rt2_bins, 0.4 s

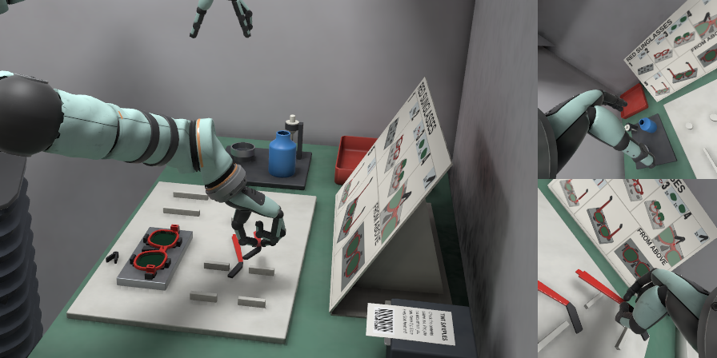R 572 -322 897, 0 0 -100, 98 -18 0, 0, tips 15 29 90, 16 46 92, 6 38 54. L 558 33 1156, 0 0 -100, -100 0 0, 81, tips 13 10 103, 18 -89 104, 3 -90 105. Base. Camera 370 -1304 1472, 19 89 -41, 98 -20 3

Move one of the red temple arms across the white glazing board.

0 123 103 118 128 128 93 254 128 128 128 128 128 128 128 128 128 128 128 128 128 128 128 0 128 128 128 128 128 128 128 128 128 128 128 128
